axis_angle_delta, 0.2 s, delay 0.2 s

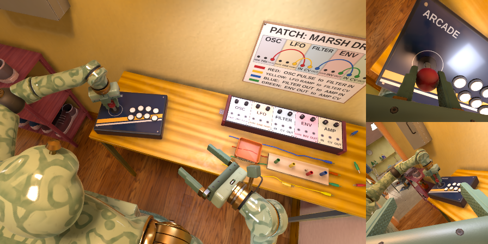R 319 -268 327, 49 86 -12, 80 -50 -33, 110. L 543 150 101, -1 0 -100, 46 -89 0, 32. Base. Camera 141 -281 897, 44 13 -89, 24 -97 -2

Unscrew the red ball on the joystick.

right position: -0.1 0.0 0.0; rotation: -0.40 -0.91 -0.15 0.1
left position: 0.0 0.0 0.2; rotation: 0.01 0.01 1.00 52.0; gripper: 0.0
base: 0.0 0.0 0.0
